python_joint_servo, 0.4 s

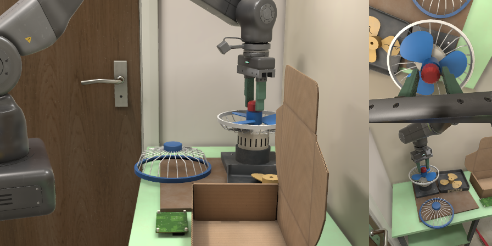R joints -15 55 60 0 65 -167, 686 100 174, 0 -1 -100, -4 100 -1, 43. Torso joints 466. Camera 104 -1015 416, 33 92 -23, 94 -33 0
arm.servo_j([-0.264, 0.961, 1.048, -0.007, 1.131, -2.912])
arm.gripper.move(0.043)
torso.move(0.466)

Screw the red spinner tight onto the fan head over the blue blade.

arm.servo_j([-0.262, 0.961, 1.048, -0.002, 1.131, -2.911])
arm.gripper.move(0.003)
